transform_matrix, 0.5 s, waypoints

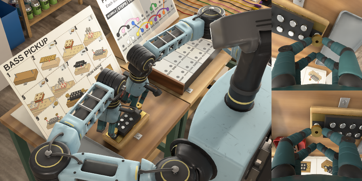R 412 -75 75, 10 1 -99, -7 100 0, 19, tips 19 -18 131, 19 18 131, -19 5 127, -19 -6 127. L 410 66 75, 7 3 -100, -39 92 0, 19, tips 19 18 131, 19 -17 131, -19 -7 127, -19 5 127. Base. Camera -73 584 1016, 40 -55 -73, -80 -60 1
right matrix: -0.992 -0.072 0.102 0.412 -0.072 0.997 0.005 -0.075 -0.102 -0.002 -0.995 0.075; gripper: 0.019; thumb: 0.019 -0.018 0.131; index: 0.019 0.018 0.131; middle: -0.019 0.005 0.127; ring: -0.019 -0.006 0.127
left matrix: -0.917 -0.392 0.074 0.410 -0.391 0.920 0.031 0.066 -0.080 0.000 -0.997 0.075; gripper: 0.019; thumb: 0.019 0.018 0.131; index: 0.019 -0.017 0.131; middle: -0.019 -0.007 0.127; ring: -0.019 0.005 0.127
base: 0.000 0.000 0.000

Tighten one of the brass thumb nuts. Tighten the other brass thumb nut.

right matrix: -0.807 -0.582 0.094 0.409 -0.578 0.813 0.072 -0.067 -0.119 0.004 -0.993 0.075; gripper: 0.029; thumb: 0.019 -0.023 0.131; index: 0.019 0.023 0.131; middle: -0.019 0.011 0.127; ring: -0.019 -0.012 0.127
left matrix: -0.581 -0.813 0.034 0.405 -0.812 0.582 0.050 0.073 -0.061 0.001 -0.998 0.074; gripper: 0.028; thumb: 0.019 0.023 0.131; index: 0.019 -0.023 0.131; middle: -0.019 -0.014 0.128; ring: -0.019 0.013 0.128
